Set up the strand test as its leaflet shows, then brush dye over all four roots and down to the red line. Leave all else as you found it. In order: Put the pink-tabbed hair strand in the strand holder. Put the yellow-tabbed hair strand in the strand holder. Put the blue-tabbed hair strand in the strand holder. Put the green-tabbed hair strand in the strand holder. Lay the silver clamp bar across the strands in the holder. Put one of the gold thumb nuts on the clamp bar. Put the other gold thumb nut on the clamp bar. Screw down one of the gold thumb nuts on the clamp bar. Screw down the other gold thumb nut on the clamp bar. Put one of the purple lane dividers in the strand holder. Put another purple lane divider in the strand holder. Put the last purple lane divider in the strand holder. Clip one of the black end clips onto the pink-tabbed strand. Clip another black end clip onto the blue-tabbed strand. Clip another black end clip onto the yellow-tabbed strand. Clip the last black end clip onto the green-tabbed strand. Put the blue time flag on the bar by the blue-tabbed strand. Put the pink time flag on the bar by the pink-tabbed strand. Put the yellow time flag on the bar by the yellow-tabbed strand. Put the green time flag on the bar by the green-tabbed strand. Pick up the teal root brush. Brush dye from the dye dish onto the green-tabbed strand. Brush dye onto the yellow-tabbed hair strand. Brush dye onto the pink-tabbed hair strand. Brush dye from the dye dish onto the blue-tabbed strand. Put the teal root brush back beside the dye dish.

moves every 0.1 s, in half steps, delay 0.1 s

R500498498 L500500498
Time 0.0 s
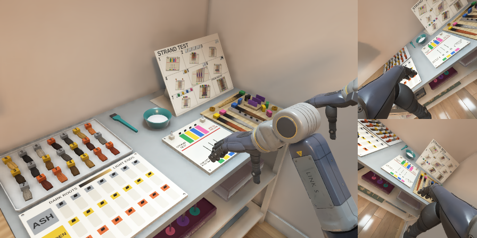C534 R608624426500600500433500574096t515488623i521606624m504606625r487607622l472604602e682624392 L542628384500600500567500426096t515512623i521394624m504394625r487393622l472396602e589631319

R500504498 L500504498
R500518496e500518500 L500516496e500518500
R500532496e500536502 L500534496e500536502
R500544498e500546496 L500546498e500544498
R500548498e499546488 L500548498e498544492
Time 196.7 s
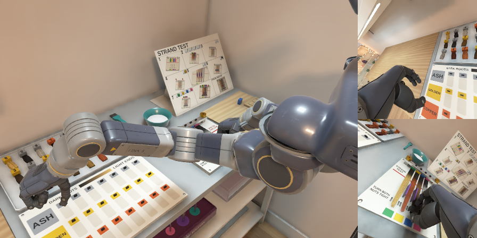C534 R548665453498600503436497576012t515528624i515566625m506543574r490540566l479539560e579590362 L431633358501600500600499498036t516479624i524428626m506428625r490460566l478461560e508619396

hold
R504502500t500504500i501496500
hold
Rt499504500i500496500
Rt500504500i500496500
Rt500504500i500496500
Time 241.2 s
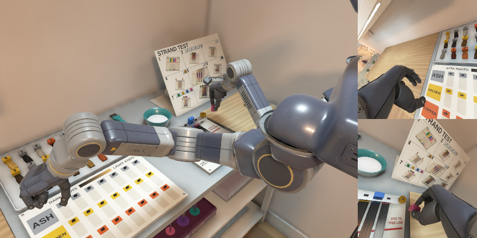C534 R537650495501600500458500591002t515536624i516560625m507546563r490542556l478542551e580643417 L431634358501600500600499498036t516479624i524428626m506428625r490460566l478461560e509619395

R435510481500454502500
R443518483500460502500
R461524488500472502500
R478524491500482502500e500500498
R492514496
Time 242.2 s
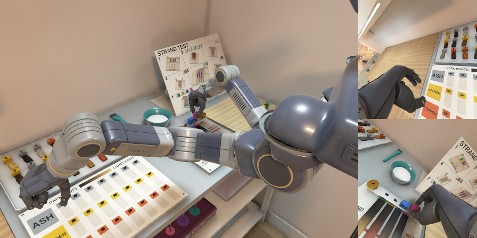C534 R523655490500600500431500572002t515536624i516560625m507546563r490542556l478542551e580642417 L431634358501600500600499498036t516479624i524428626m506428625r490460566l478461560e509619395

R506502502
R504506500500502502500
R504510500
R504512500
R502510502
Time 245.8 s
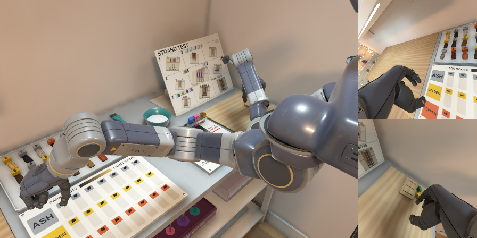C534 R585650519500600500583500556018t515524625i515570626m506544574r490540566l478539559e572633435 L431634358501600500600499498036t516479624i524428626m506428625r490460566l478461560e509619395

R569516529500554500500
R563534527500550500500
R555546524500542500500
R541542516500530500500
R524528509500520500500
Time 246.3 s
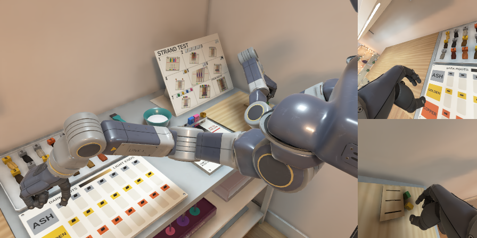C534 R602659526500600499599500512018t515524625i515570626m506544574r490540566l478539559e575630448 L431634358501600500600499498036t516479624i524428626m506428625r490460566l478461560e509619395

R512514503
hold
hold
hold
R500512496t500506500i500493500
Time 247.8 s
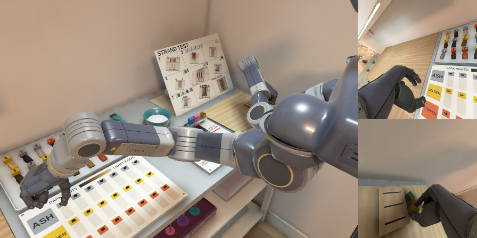C534 R603666527500600500600500507003t515533624i516557625m506544572r490540564l479539558e577632447 L431634358501600500600499498036t516479624i524428626m506428625r490460566l478461560e509619395

R500496498m500500497r500500497
R496480496500496500500i502487495m500500497r500500497l501500498
R488458491500490500500m500500497r500500497l500500498
R469436481500478500500e477486479
R451422472500464500500m500500497r500501497l500500498
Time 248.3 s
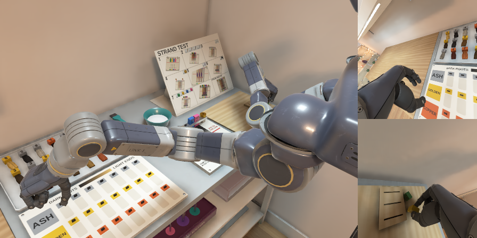C534 R599657525500600500599500516002t515533624i516557626m506544568r490540560l479539555e574630445 L431633358501600500600499498036t516479624i524428626m506428625r490460566l478461560e509619395

R434430463500452500500
R424450459500444500500m500500497r500501498l500501498
R420474460500442500500
R420492460500442500500t502513496m500500497r499501499
R420500458500442500500m500501498l500501499
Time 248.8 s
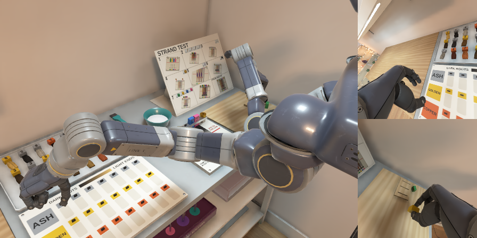C534 R578646514500600500577500564002t515533624i516557626m506544564r490541557l479540552e572633430 L431634358501600500600499498036t516479624i524428626m506428625r490460566l478461560e509619395

R420500458500442500500e506516448
R422500459500442500500r500501499l500501499
R422500459500442500500
R422498459500444502500
R420500460498444502500
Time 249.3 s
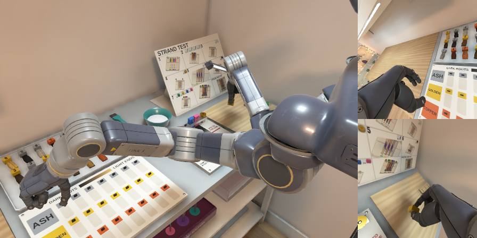C534 R555646502500600501531499595003t515533624i516557626m506545563r490542556l478541551e575638418 L431634358501600500600499498036t516479624i524428626m506428625r490460566l478461560e509619395

R420500460498442500500
R422498459500442500500
R422498459500442502500e501500482
R422500457500442502500e497496486
R422500457500442502500
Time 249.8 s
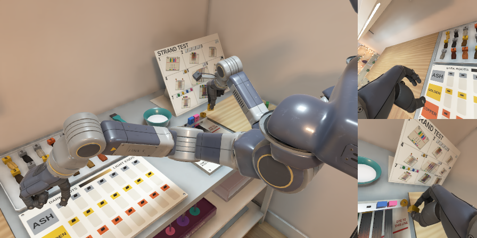C534 R532646491500600500475500597003t515533624i516557626m506545563r490542556l478542551e576639413 L431634358501600500600499498036t516479624i524428626m506428625r490460566l478461560e509619395

R422500459500442500500
R426500463500446500500
R434504467500454502500
R455520476498466502500
R475536485498478502500
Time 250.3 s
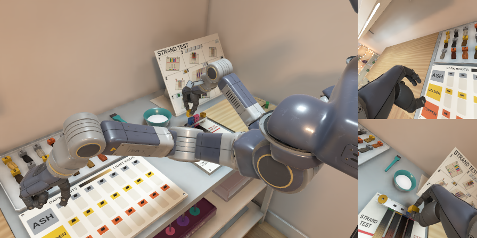C534 R513648481500600500434500575003t515533624i516557626m506545563r490542556l478542551e575638413 L430634358501600500600499498036t516479624i524428626m506428625r490460566l478461560e509619396

R492538494500490502500
R500528498
R502514500
R502504500
hold
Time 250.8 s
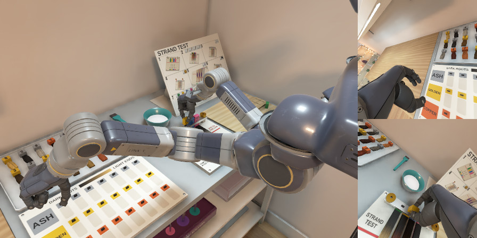C534 R511655480500600500431500572003t515533624i516557626m506545563r490542556l478542551e578640413 L431634358501600500600499498036t516479624i524428626m506428625r490460566l478461560e509619396

hold
R504498502500502500500
R504500504500504502500
hold
R504502502500502502500
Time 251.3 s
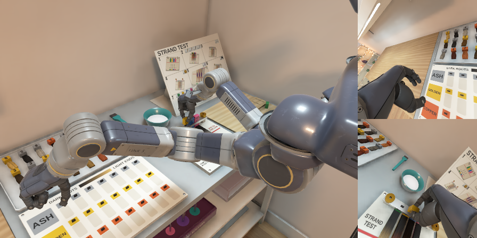C534 R512655481499600500432499573003t515533624i516557626m506545563r490542556l478542551e578640413 L431634358501600500600499498036t516479624i524428626m506428625r490460566l478461560e509619395

R504504502
R502508500
R502510500
R502510500
hold
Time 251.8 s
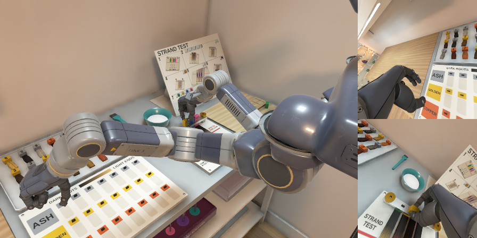C534 R512657481498600500433499574003t515533624i516557626m506545563r490542556l478542551e579641413 L431634358501600500600499498036t516479624i524428626m506428625r490460566l478461560e509619395

hold
hold
R504500500t501507498i501494498
Rt501500500i500499500
Rt500498500i500501500
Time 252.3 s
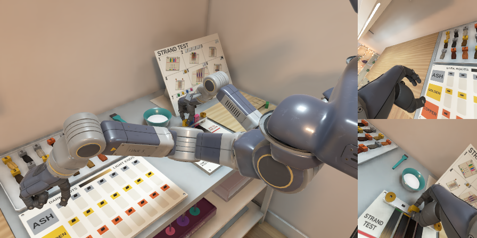C534 R512658481498600500432499574004t515533624i516558626m506545563r490542556l478542551e579642413 L431634358501600500600499498036t516479624i524428626m506428625r490460566l478461560e509619395

Rt500497500i500502500
R502498500t500497500i500504500
R504492500500502500500t500493500i499510500m500500502r500499502l500499501e492492496
R514476505500508500500t500493500i499510500m500498506r500497503l500499504
R527462513500518500500t500495500m500499504r500499506l500499503
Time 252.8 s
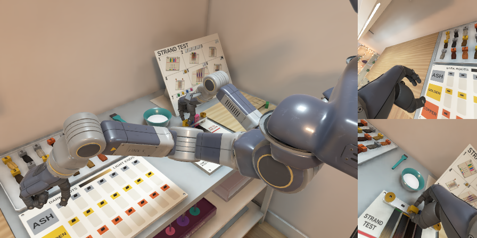C534 R513656481499600500434499576015t515525625i515567626m507545565r490541558l478541553e578641412 L431634358501600500600499498036t516479624i524428626m506428625r490460566l478461560e509619395

R547462524500534500500m500499507l501499505
R566470535500548500500r500499503l501499504
R578482543500558500500m500500505r500500502l501499504
R586494546500564500500r500500502l500500502
R588500546500566498500t500501500m500500502r500500502e494496506
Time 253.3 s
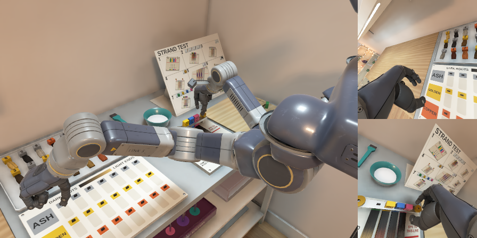C534 R530649491498600501476499597018t515523625i515570626m507544573r490540564l479539559e577640413 L431634358501600500600499498036t516479624i524428626m506428625r490460566l478461560e509619395

R588500546500566498500r500500502l500500501e488490511
R588500546500566500500r500500502
R588500546500566500500
R588500546498566498500
R588498548498566498500
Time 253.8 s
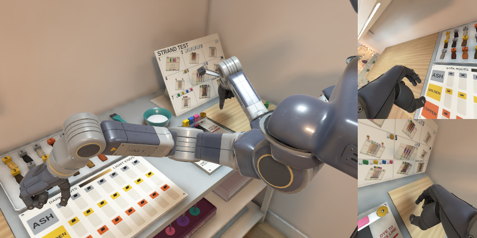C534 R555649504500600501539500592017t515524625i515570626m507543574r490540566l478539560e574637418 L431634358501600500600499498036t516479624i524428626m506428625r490460566l478461560e509619395

R586498548500566500500
R588500546500566500500
R588500546500566498500e485470557
R588500546500566498500e487466565
R588500546500564500500e493466572
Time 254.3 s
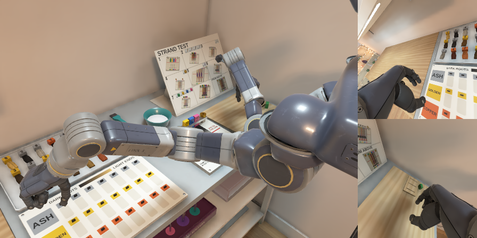C534 R579649518500600500587500550017t515524625i515570626m507543574r490540566l478539560e570630434 L431634358501600500600499498036t516479624i524428626m506428625r490460566l478461560e509619395

R588500546500564500500
R586506546500566500500
R586516544500566500500
R582534542500560500500
R572548537502552500500
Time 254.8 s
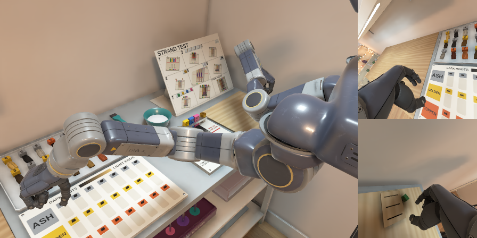C534 R602653531500600499599500490017t515524625i515570626m507543574r490540566l478539560e575621457 L431634358501600500600499498036t516479624i524428626m506428625r490460566l478461560e509619395

R551544526502538500500
R531530515502524502500
R514514505
R504504500500502500500
hold
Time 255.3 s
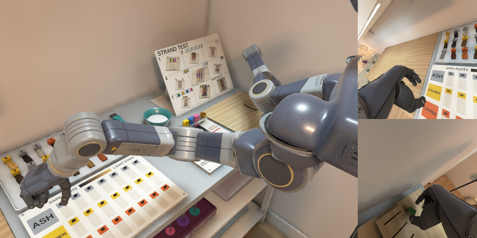C534 R610661535500600500595500469017t515524625i515570626m507543574r490540566l478539560e580619465 L431633358501600500600499498036t516479624i524428626m506428625r490460566l478461560e509619395

R502498498
hold
hold
R500514498t500505500i500493500
R500526498500502500500
R500524498t500505500i501493500
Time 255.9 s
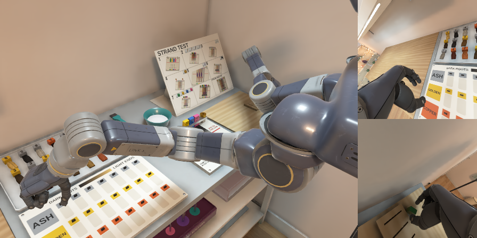C534 R610664535500600500595500469012t515527625i515565626m507543574r490540566l478539560e581620465 L431634358501600500600499498036t516479624i524428626m506428625r490460566l478461560e509619395

R502516498t500505500i501493500
R502506498t500504500i501493500
Rt500505500i501493500
Rt500505500i501493500
Rt500505499i501494498
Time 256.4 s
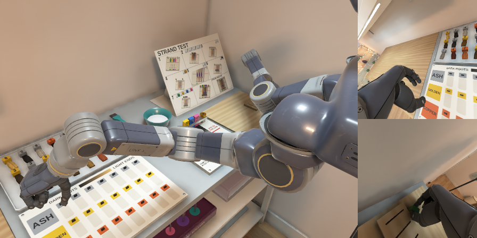C534 R610666535500600500595500469004t515532625i516558627m507543574r490540566l478539560e581621465 L431634358501600500600499498036t516479624i524428626m506428625r490460566l478461560e509619395

Rt500509497i501490496m500500498r500500498l501500498
Rt501514495i502486494m500500497r500500497
Rm500500497l501500497
R502496498t502515495i503485495m500500497r500500497
R496480494502496500500m500500497r500500497l501500497e488492495
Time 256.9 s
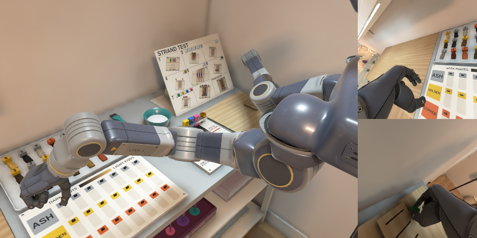C534 R610666535500600500595500469002t515533624i516556626m507543570r490540563l479539557e581621465 L431634358501600500600499498036t516479624i524428626m506428625r490460566l478461560e509619395

R488460491502490500500t502514496i502485495m500500497r500500497
R467438479500476500500
R447424468500460500500m500500497r500501497l500500498
R430430457500448500500e453504430
R420446450500440500500e448498414
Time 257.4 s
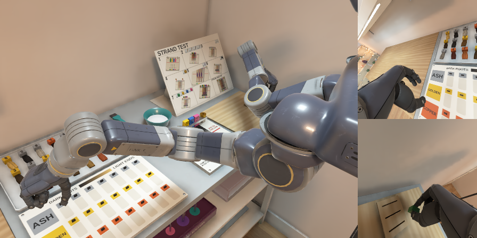C534 R598650528500600501600500498002t515533624i516556626m507544566r490540559l479539553e572621453 L431634358501600500600499498036t516479624i524428626m506428625r490460566l478461560e509619395

R416470448500436500500m500500497r500501498l500501498e462510408
R416490450500436498500e482526413
R416500450500436498500e494530418
R416500450498436500500m500501499r499501499l500501499
R416500450498436500500
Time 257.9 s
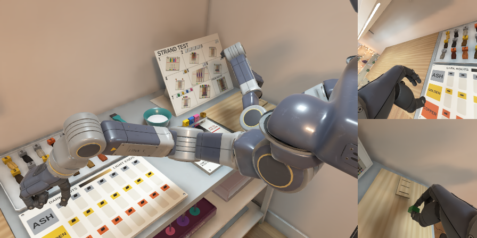C534 R574646514500600500582500557002t515533624i516556626m507544563r490541557l479541551e567627428 L431634358501600500600499498036t516479624i524428626m506428625r490460566l478461560e509619395

R416500452500436502500
R416500452500436502500r500502499l500501500
R416498450500436500500e510514450
R416498450500436500500e510510456
R416500452500438500500e517516471
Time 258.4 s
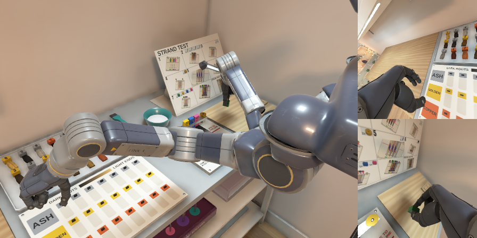C534 R549646500500600500533499594003t515533624i516556626m507545563r490543556l478542551e570633412 L431634358501600500600499498036t516479624i524428626m506428625r490460566l478461560e509619395

R416500452500438502500
R416500452498436502500
R416498450498436500500
R416500450500436500500
R416500452500436502500
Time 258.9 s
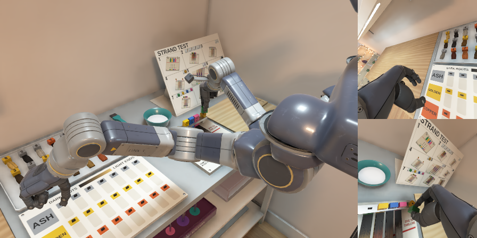C534 R525646486501600500472500596003t515533624i516556626m507545563r490543556l478542551e573635408 L431634358501600500600499498036t516479624i524428626m506428625r490460566l478461560e509619395

R420500454500438502500
R430500459500446502500
R444504466498456502500t503514496e490490500
R465522480498472502500e498498500
R484538491500486502500
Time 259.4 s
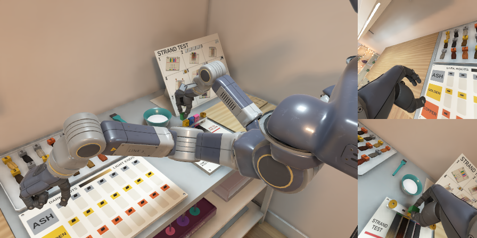C534 R507648476500600500432500574003t515533624i516556626m507545563r490543556l478542551e572634408 L430634358501600500600499498036t516479624i524428626m506428625r490460566l478461560e509619396

R498536498
R504526500
R504514500
hold
hold
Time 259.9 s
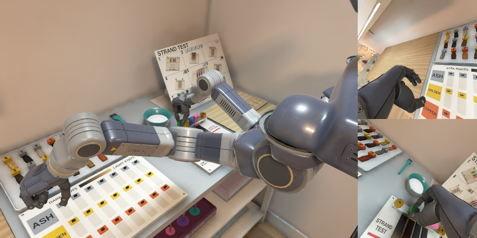C534 R506655475500600500431500572003t516533625i516556626m507545563r490543556l478542551e575637408 L431634358501600500600499498036t516479624i524428626m506428625r490460566l478461560e509619395

hold
R502500502502502502500
R502502504502502504500
R502506502502500504500
R502510500
R502510500
